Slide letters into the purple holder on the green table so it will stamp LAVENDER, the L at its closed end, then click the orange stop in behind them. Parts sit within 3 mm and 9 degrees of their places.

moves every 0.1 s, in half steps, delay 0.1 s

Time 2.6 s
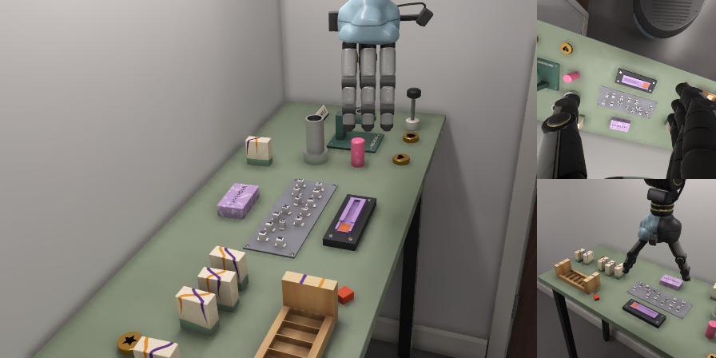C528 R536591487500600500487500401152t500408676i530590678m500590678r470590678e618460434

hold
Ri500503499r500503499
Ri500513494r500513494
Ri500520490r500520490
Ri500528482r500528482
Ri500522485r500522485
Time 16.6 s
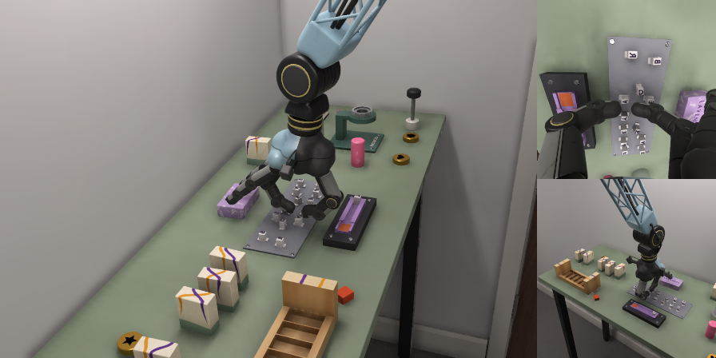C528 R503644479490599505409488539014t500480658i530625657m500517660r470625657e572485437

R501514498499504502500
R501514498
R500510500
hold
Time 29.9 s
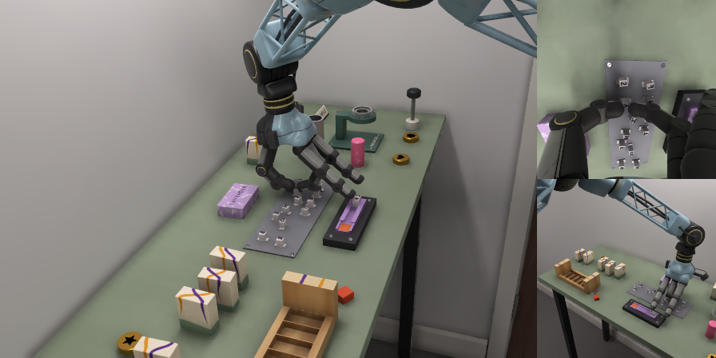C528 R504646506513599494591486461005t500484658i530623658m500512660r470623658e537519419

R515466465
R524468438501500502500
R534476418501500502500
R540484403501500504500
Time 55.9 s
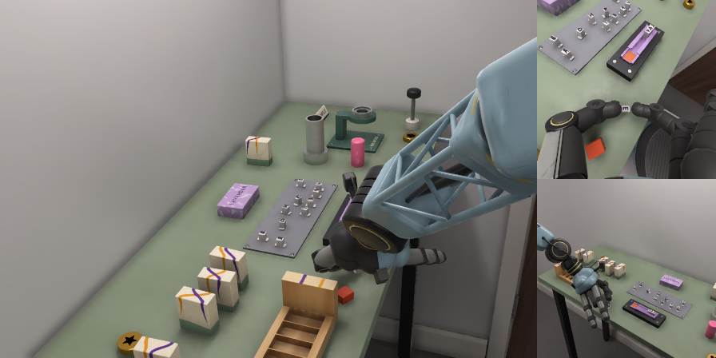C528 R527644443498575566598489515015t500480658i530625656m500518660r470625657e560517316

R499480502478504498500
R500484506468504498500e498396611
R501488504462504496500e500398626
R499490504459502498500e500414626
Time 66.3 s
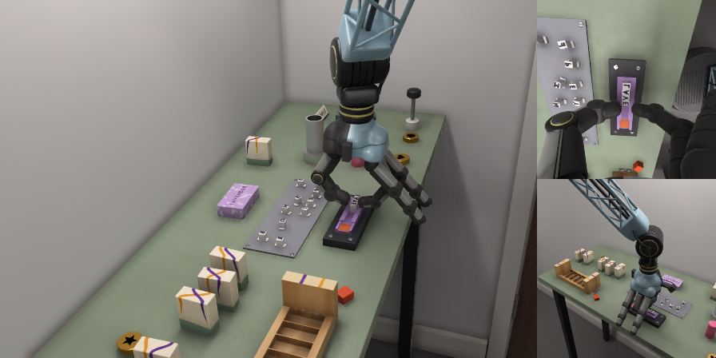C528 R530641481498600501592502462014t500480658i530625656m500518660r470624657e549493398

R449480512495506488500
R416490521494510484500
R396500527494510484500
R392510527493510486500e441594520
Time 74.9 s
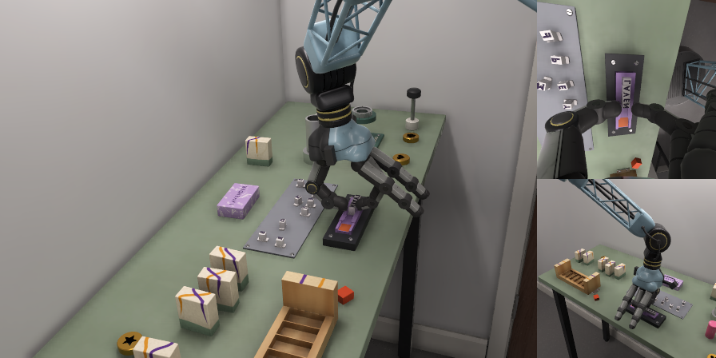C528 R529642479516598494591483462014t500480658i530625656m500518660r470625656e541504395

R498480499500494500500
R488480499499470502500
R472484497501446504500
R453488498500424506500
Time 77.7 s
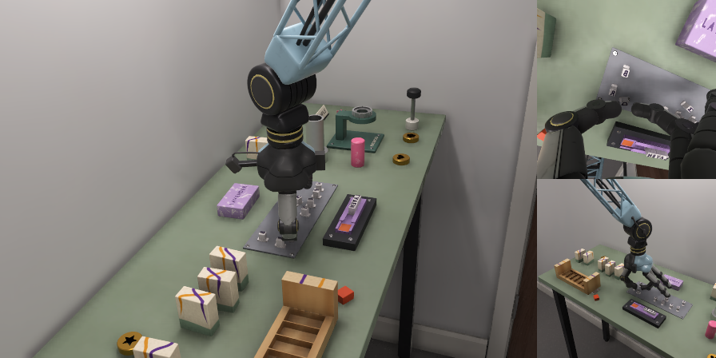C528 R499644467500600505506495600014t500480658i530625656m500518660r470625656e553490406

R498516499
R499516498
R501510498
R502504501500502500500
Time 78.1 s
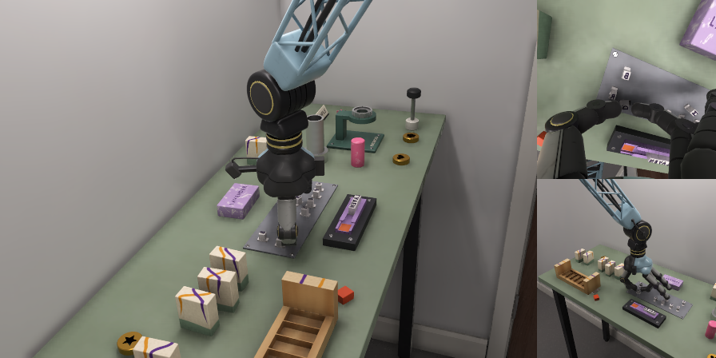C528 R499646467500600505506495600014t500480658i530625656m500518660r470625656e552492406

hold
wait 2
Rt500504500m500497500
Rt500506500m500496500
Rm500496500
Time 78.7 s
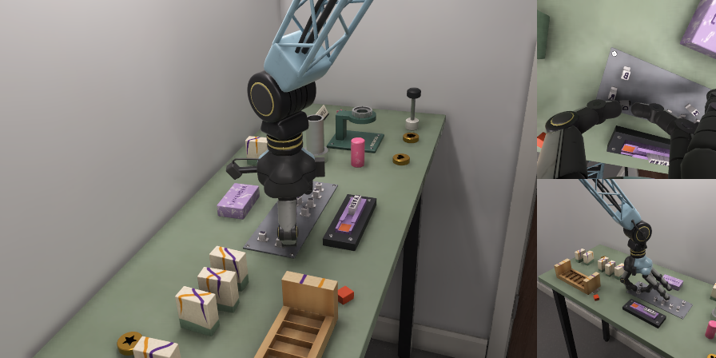C528 R499647467500600505507495600012t500482658i530625656m500517660r470625656e552492406

Rt500504500m500495500
Rt500503500m500495500
Rt500501499i500498502m500496498r500499501
Rt500501498i500496504r500496503
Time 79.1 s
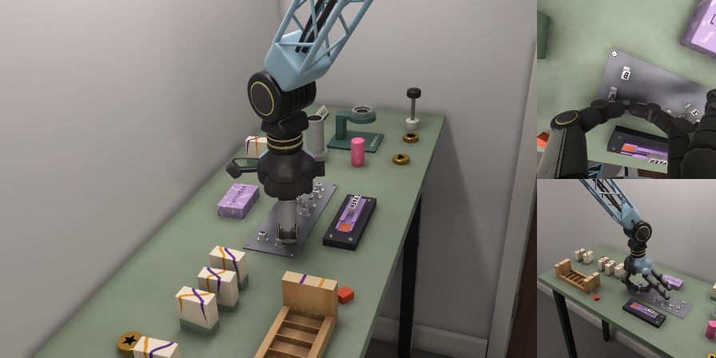C528 R499646467500600505507495600005t500485658i530625656m500513660r470625656e552492406

Rt500503498i500495505m500495497r500495504
Rt500504498i500495504m500494497r500495505
Ri500498502r500496503
Rt500505498m500493497r500496504
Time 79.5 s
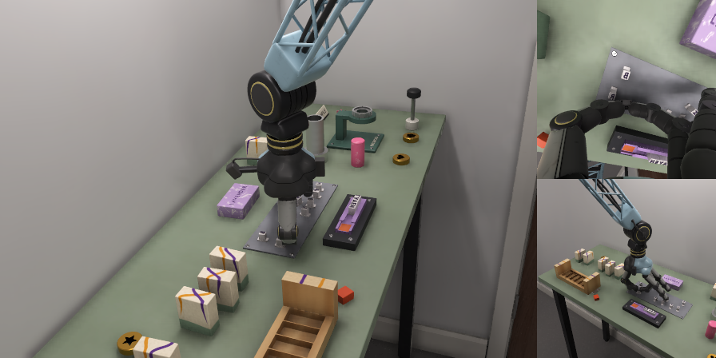C528 R499646467500600505506495600005t500485658i530620661m500513660r470621660e552492406

Ri500507494r500506494
Rr500511490
hold
Rr500506494
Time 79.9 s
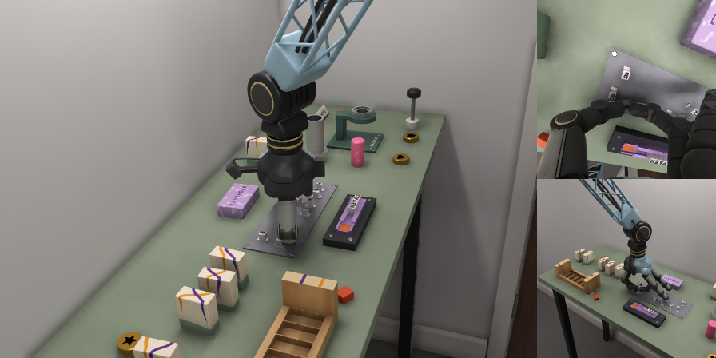C528 R499646467500600505506495600005t500485658i530625657m500513660r470623658e552492406

Rr500503497
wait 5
R500494500
R501484498500496500500
R511474497500474500500
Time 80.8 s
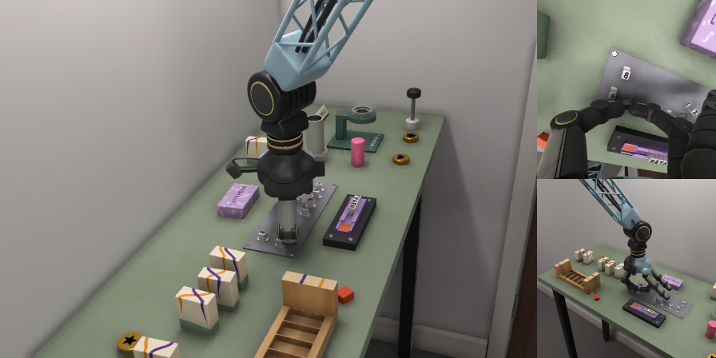C528 R499646467500600505507495600005t500485658i530626656m500513660r470625657e552492406

R524470496500450500500
R541472494498432499500
R554480489498420499500
R561488487498416499500
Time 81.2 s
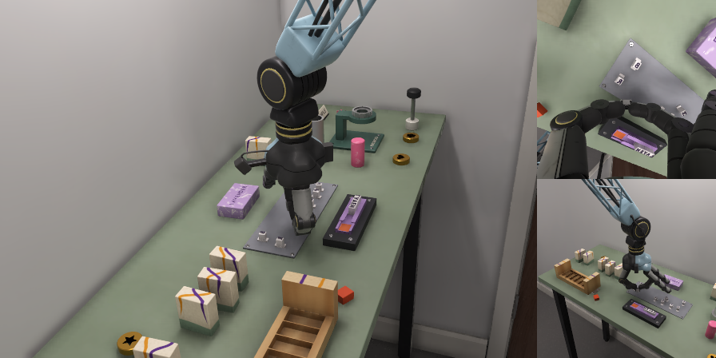C528 R504640466499600505475495597005t500485658i530626656m500513660r470625657e560484410

R561494487498418499500
R555502487499424498500
R548506492499432498500
R533510492498446499500
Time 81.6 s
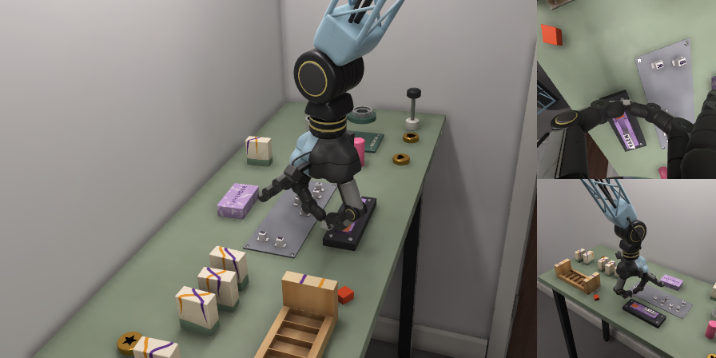C528 R517639464497600503424495565005t500485658i530626656m500513660r470625657e572477418

R519510497498460499500
R509508498498478499500
R502504499500492500500
hold
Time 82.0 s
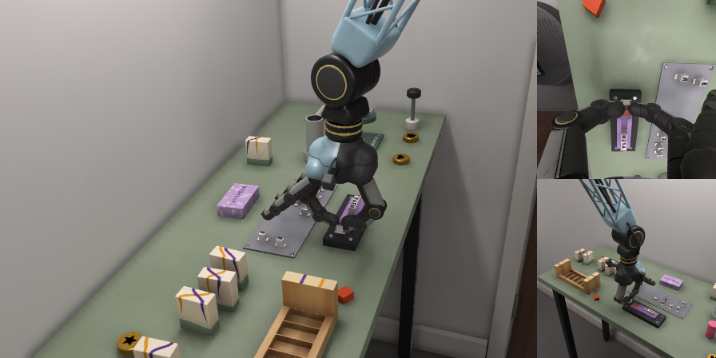C528 R521641462496600501408496538005t500485658i530626656m500513660r470625657e576475424

hold
R501502502
R503502505
R503502503
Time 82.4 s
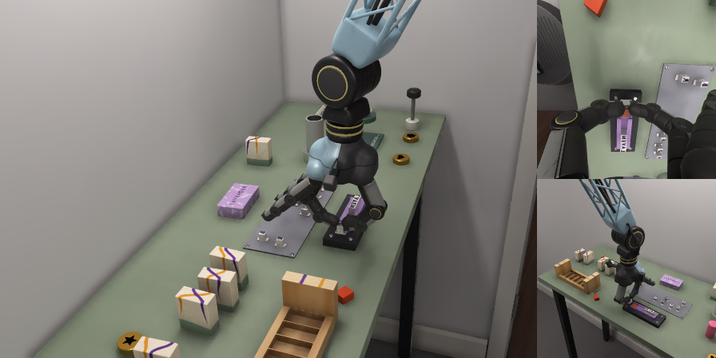C528 R522641463496600502408496538005t500485658i530626656m500513660r470625657e576475424

hold
R502500501
hold
hold
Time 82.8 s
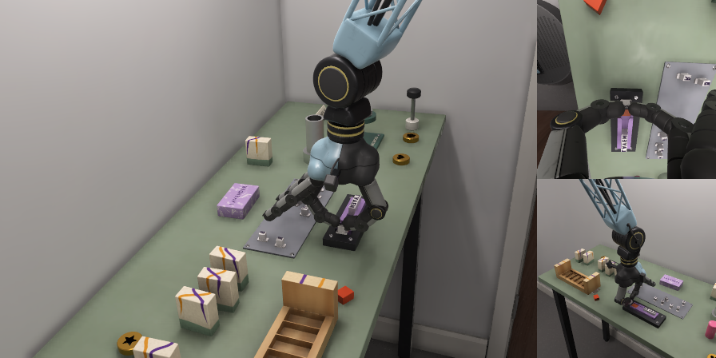C528 R522641463496600502408496538005t500485658i530626656m500513660r470625657e576476425

hold
R500502500
R499502502
R502502507
R505500512
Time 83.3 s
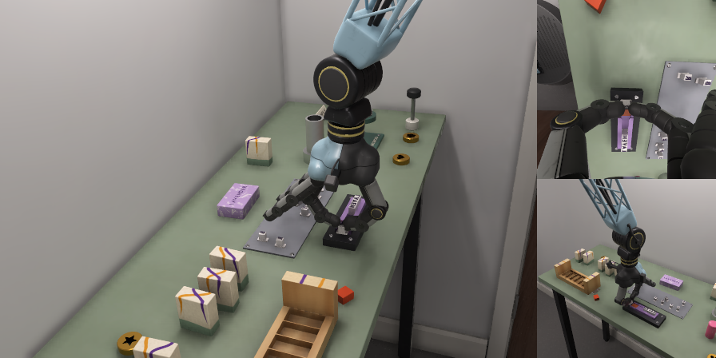C528 R522642463496600502408496538005t500485658i530626656m500513660r470625657e576476425

R506502516
R508504519
R509504521
R510504525
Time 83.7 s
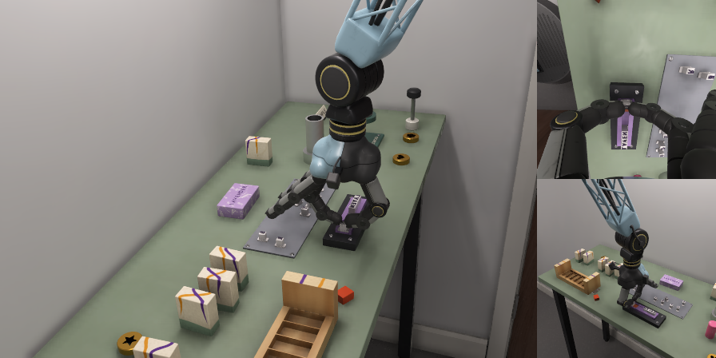C528 R523642466496600502408496538005t500485658i530626656m500513660r470625657e577476427

R511504528
R513502530
R513502530
R511502530
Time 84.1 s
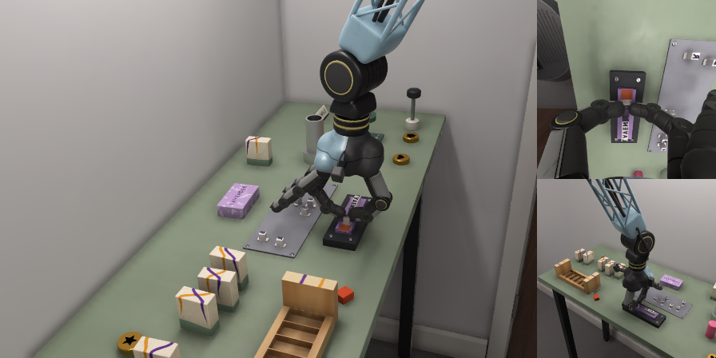C528 R526642472496600502408496538005t500485658i530626656m500513660r470625657e578477430

R509502521
R507502512499500498500
R503502505
R501502502500500500500
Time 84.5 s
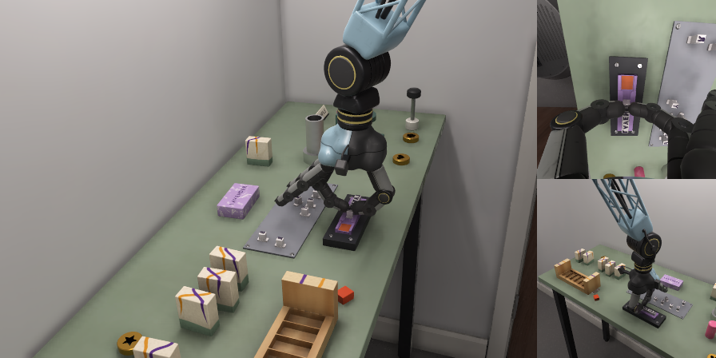C528 R528642476497600501408496538005t500485658i530626656m500513660r470625657e579477433

hold
R500502500
hold
hold
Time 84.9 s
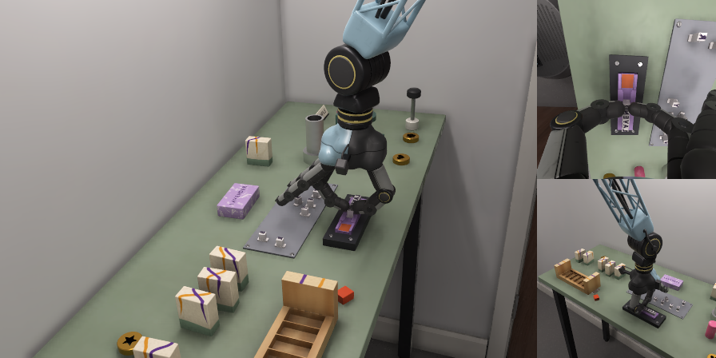C528 R528642477497600501408496538005t500485658i530626656m500513660r470625657e579477433

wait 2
Rt500502499m500496498r500501499
Rt500501500m500499500r500501500
Rt500499500m500501500
hold
R500500500t500498500m500502500r500501499
Rt500498500m500502500
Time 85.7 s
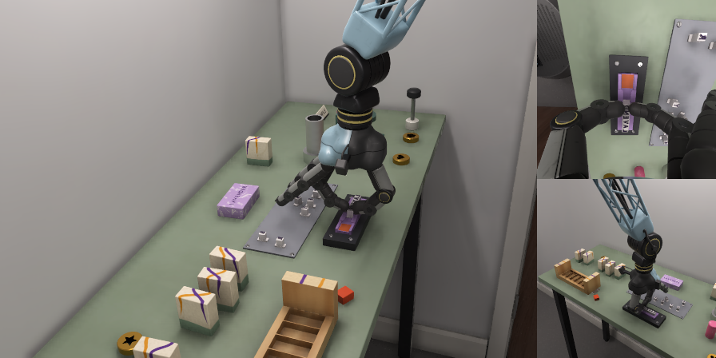C528 R528642477497600501408496538006t500485658i530626656m500514660r470624657e579477433

Rt500495500m500505500
Ri500499501m500503500r500499501
hold
hold
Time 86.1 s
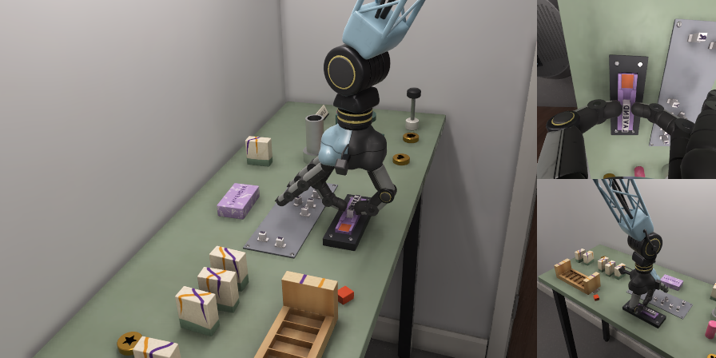C528 R528642477497600501408496538014t500481658i530626656m500518660r470625656e579477433

hold
R500498500
R500492500
R500484500
R489478512501498502500
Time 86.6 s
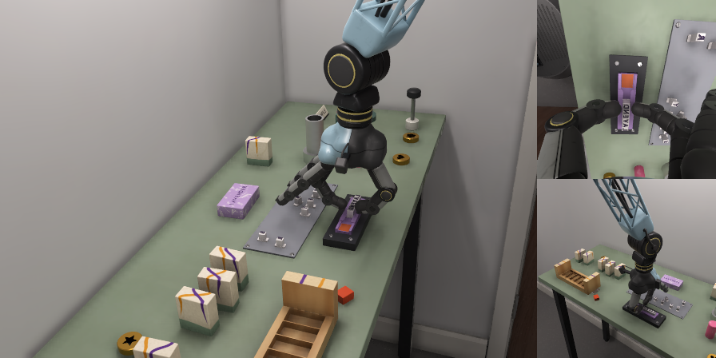C528 R528641477497600501408496538015t500480658i530625657m500518660r470625657e579477433

R467476531504492507500
R445486554505488514500
R430502569504488516500
R432520569504488516500
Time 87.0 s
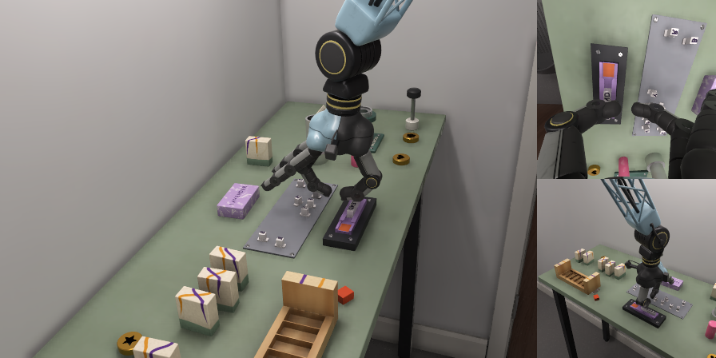C528 R519637485490599503406489532015t500480658i530625657m500518660r470625657e581477435

R449534551505490514500
R472532530504492509500
R489516512
hold
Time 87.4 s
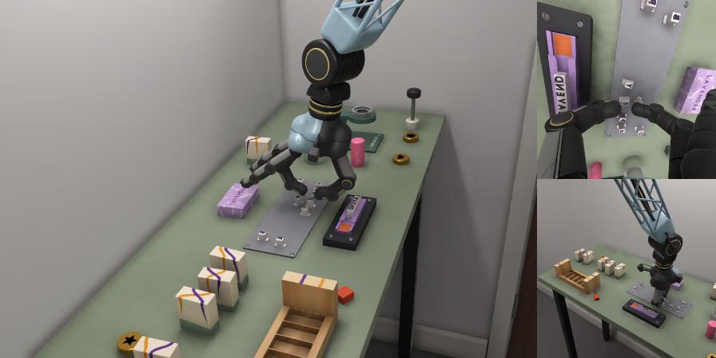C528 R510643494483598505405482526015t500480658i530625657m500518660r470625657e579484446

hold
hold
R501510498499502502500
R499516498
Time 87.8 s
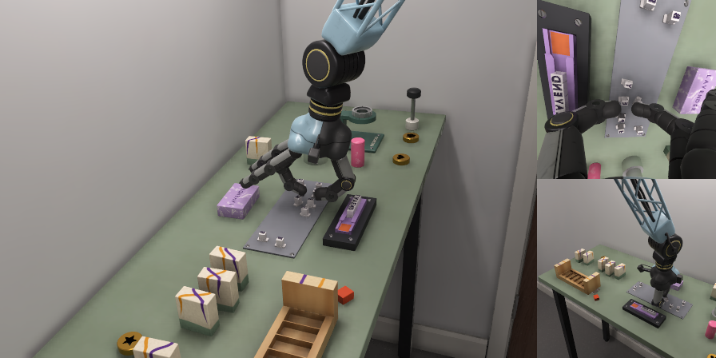C528 R510643494482598505405481526015t500480658i530625657m500518660r470625657e579485446

R501516498
R499510498
R501506498
hold
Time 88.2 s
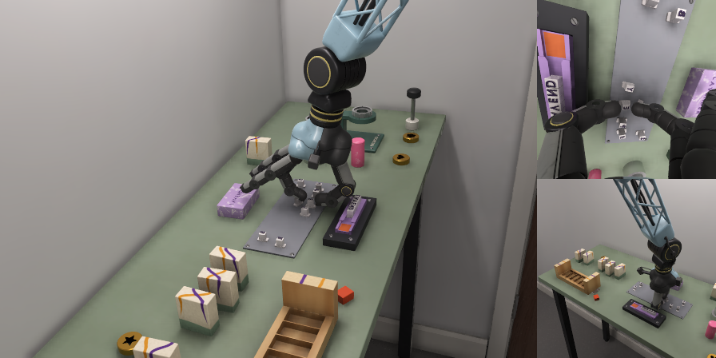C528 R510646494481598505405481526015t500480658i530625657m500518660r470625657e578486448

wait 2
Rt500505500m500496500
Rt500507500m500495500
Rm500495500
Rt500505500m500495500
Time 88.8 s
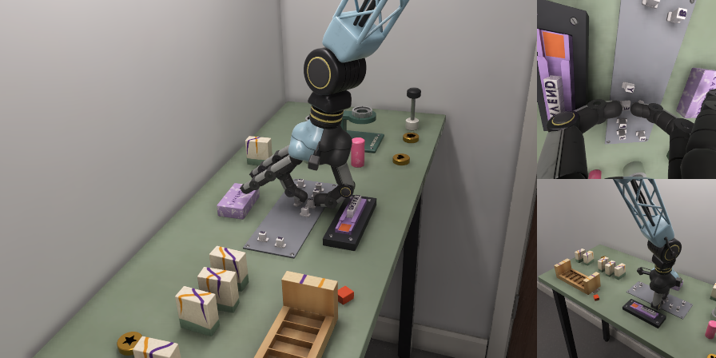C528 R510647494481598505405481526010t500482658i530625657m500515660r470625657e578486448

Rt500499499m500499499
Rt500501498i500498502m500495497r500498502
Rt500503498i500497503m500494497r500496504
Rr500495504
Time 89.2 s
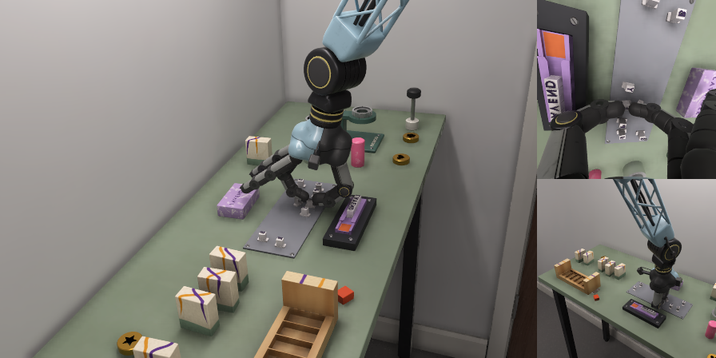C528 R510646494481598505405481526005t500485658i530625657m500513660r470624657e578486448

Rt500504498i500497502m500494497r500495504
Ri500497502m500493497r500497502
Rt500504497i500498502m500492496r500497503
Ri500506495r500508493
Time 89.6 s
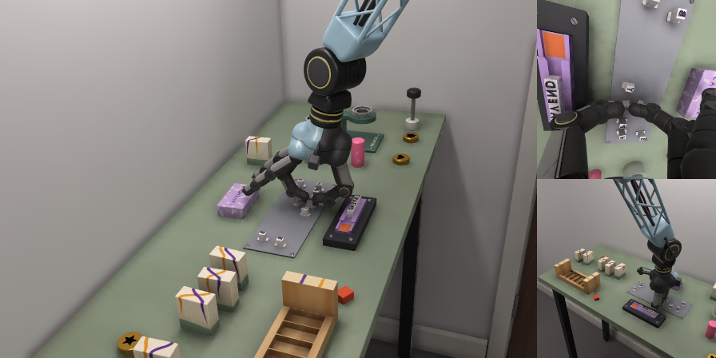C528 R510646494481598505405481526005t500485658i530620661m500513660r470619662e578486448

hold
hold
hold
hold
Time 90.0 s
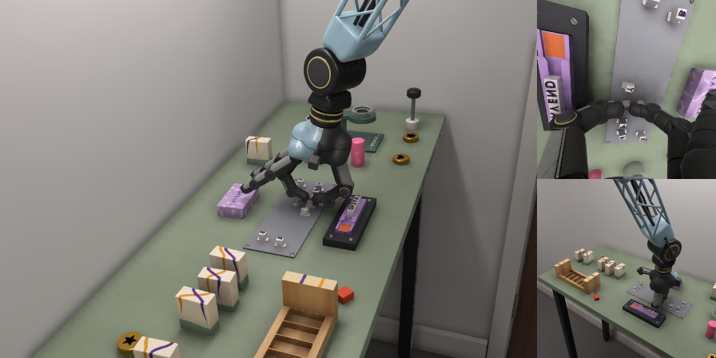C528 R510646494481598505405481526005t500485658i530626656m500513660r470623659e578486448

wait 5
R500492500
R501482496500502500500
R509462475501504498500
R517446451501506496500
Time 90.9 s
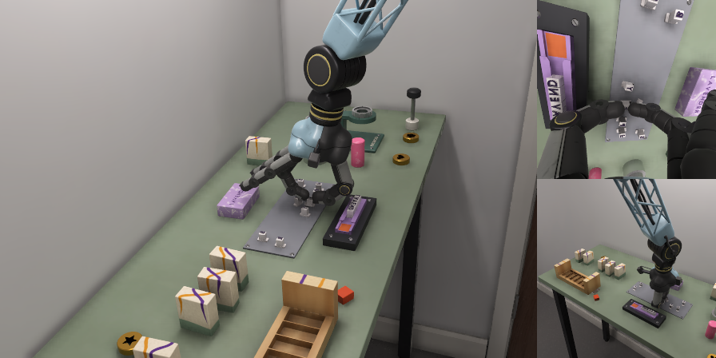C528 R510645494481598505406481527005t500485658i530626656m500513660r470623659e579485447

R529452419499508496500
R539472399497510495500
R541496397497510495500
R535510406499508496500
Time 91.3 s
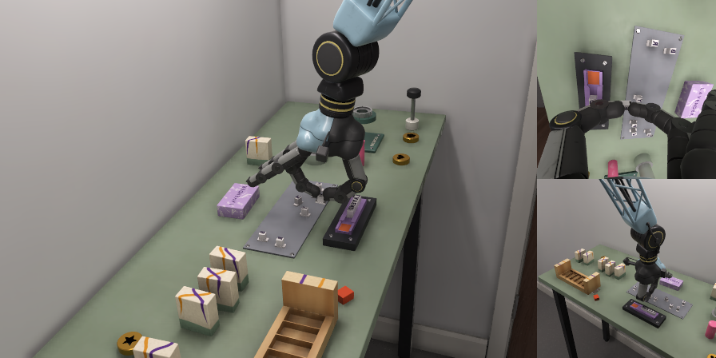C528 R516636478484599505407483532005t500485658i530626656m500513660r470623659e582475433

R526524430499506496500
R515532458499506498500
R507522481
hold
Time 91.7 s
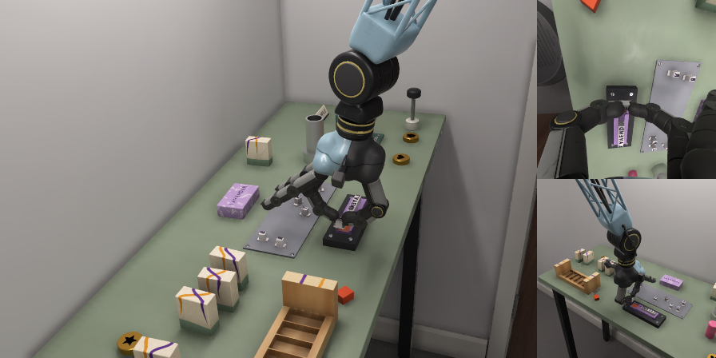C528 R521640463486599506408485537005t500485658i530626656m500513660r470623659e581473425

hold
R500500500
R500502500499500498500
R500502500496500493500
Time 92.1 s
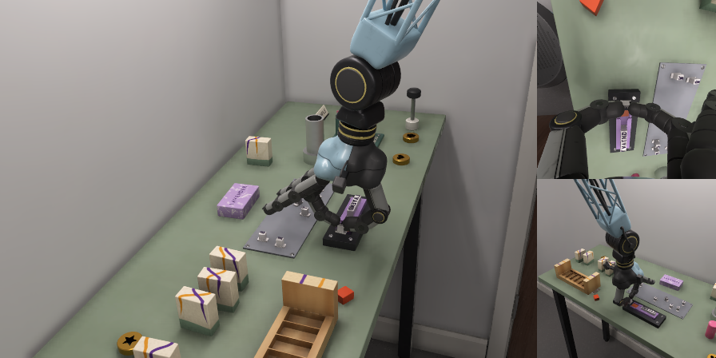C528 R522641462486599506409485538005t500485658i530626656m500513660r470623659e580473425

R499502502495500488500
R499502504495500488500
R499500502496500491500
hold
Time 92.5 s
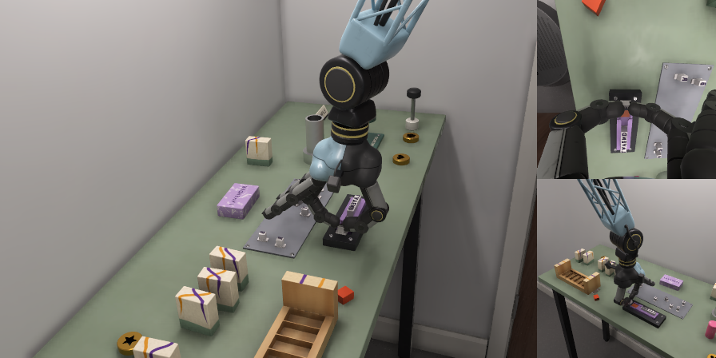C528 R522642463493600502408493538005t500485658i530626656m500513660r470623659e577475425

R500500500501500498500
hold
hold
R501500502
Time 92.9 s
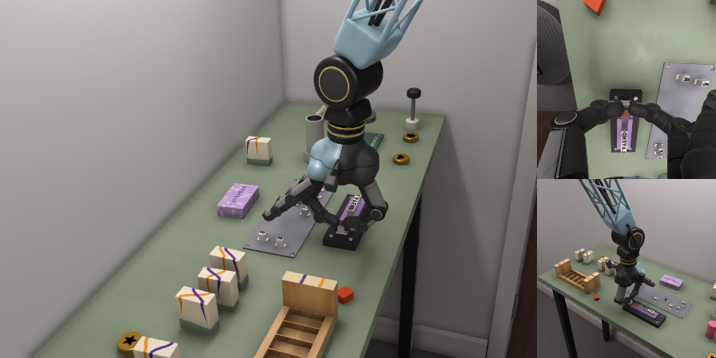C528 R522642463495600502408495538005t500485658i530626656m500513660r470623659e576475424

hold
R504502507
R505502512
R506504516
